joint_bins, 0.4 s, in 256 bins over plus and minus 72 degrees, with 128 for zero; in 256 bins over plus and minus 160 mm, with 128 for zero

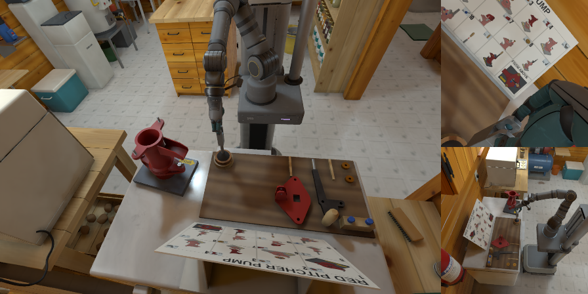R joints 135 34 114 131 -32 32 -2, 392 -144 201, 0 0 -100, 100 -3 0, 5, tips 14 26 104, 13 52 105, 5 37 59. Torso joints 580. Base. Camera 880 -30 722, -61 -15 -78, -13 99 -9

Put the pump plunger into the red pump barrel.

130 131 137 119 130 142 129 0 128 129 127 129 127 126 128 128 126 128 128 128 128
